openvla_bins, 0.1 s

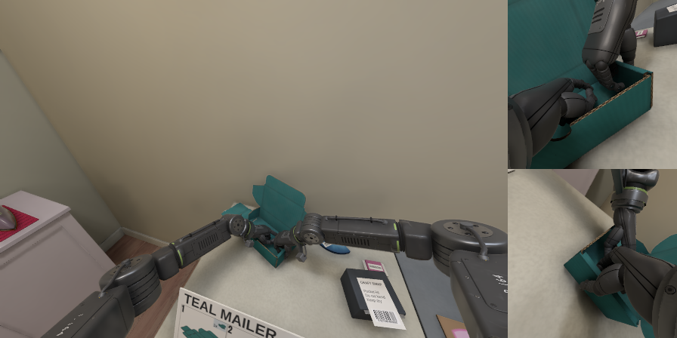R 109 318 631, 11 87 47, -82 -19 54, 0, tips 17 29 106, 15 44 100, 5 40 54, -9 38 50, -19 35 42. L 57 308 676, 28 90 34, -78 42 -46, 0, tips 27 -65 79, 24 -92 102, 4 -34 54, -9 -31 49, -19 -32 46. Base. Camera 1449, 0 -83 -56

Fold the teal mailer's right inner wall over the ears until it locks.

128 128 128 128 128 128 0 128 128 128 128 127 127 128 128 128 128 128 128 128 128 128 128 128 128 128 128 128 0 128 128 128 128 128 128 128 128 128 128 128 128 128 128 128 128 128 128
